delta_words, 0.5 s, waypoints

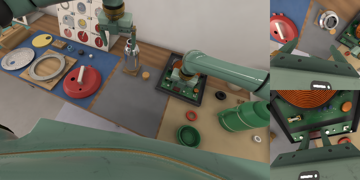R 225 537 299, 0 100 -1, 90 -1 -44, 37. L -66 335 399, 0 100 0, 98 0 -18, 110. Base. Camera 586, 0 88 47, 100 0 0

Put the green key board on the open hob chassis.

R right 0 open 15 L right 0 B500500500
